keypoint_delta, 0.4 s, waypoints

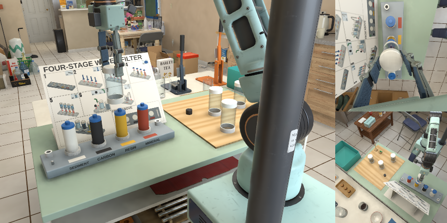R -177 203 825, 0 100 1, 72 1 -69, 55. Base. Camera 483, -1 39 92, 100 2 0

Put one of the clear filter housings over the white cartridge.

R416504447489500464507500535 B500500500
